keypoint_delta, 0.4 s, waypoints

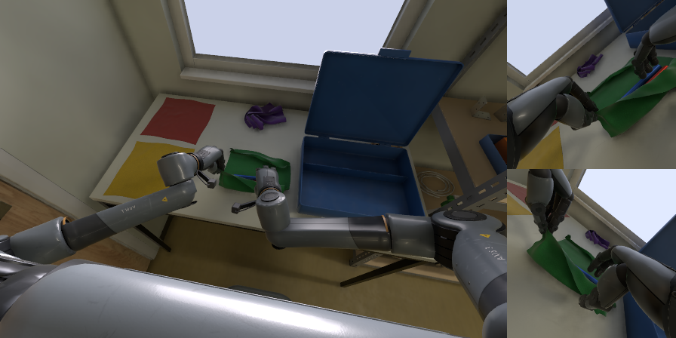R 24 631 356, -5 96 26, 6 -26 96, 50, tips 17 14 124, 27 80 125, 6 80 124, -16 80 121. L -116 613 412, 12 98 12, -36 16 -92, 0, tips 16 -42 123, 24 -51 125, 6 -49 125, -13 -47 121. Base. Head 10 56. Camera 1476, 0 83 56, 100 0 0

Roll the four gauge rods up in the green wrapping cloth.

R473499520482498485469501495t500499500i500500500m500500500r500500500 L488500510520497484527497480t505476488i499516493m500509495r500499500 B500500500
